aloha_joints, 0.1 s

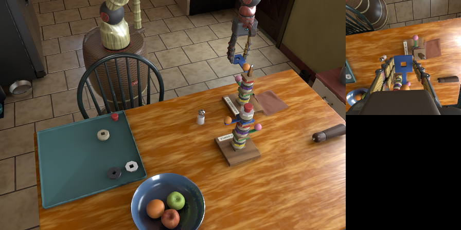R joints -20 30 16 56 -1 78 -135, 706 249 333, 0 -1 -100, 41 91 -1, 55. Torso joints 162. Base. Camera 1381 -679 1130, -53 43 -73, 63 78 1
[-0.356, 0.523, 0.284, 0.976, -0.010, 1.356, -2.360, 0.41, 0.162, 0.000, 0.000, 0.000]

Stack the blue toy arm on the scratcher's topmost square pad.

[-0.409, 0.600, 0.246, 0.895, -0.010, 1.399, -2.386, 0.35, 0.162, 0.000, 0.000, 0.000]
